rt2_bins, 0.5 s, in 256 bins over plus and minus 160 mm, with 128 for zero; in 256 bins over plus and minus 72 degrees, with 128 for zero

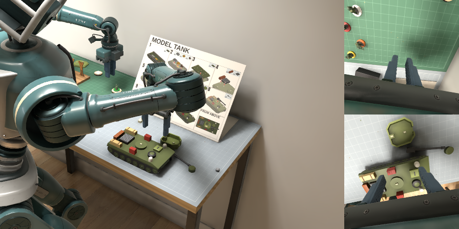R 405 -68 109, 2 -2 -100, 48 -88 3, 73. L 418 378 92, -1 0 -100, 92 38 -1, 18. Base. Camera -118 -1010 888, 44 71 -56, 87 -48 7

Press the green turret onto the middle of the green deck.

0 173 139 99 128 128 134 67 128 128 128 128 128 128 213 128 128 128
